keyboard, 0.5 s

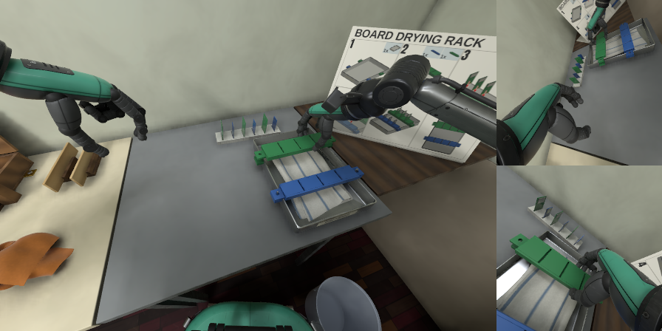R 169 305 350, -6 100 -2, -37 0 93, 44, tips 14 22 124, 23 81 126, 6 80 125, -10 42 56, -22 42 51. L -229 193 226, 0 100 -1, -68 -1 -74, 48, tips 15 -16 124, 24 -78 126, 7 -78 125, -10 -40 66, -21 -39 59. Base. Head 1 32. Camera 371, -1 76 65, 100 1 0

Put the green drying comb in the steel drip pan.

R> f10 x14 L> x1
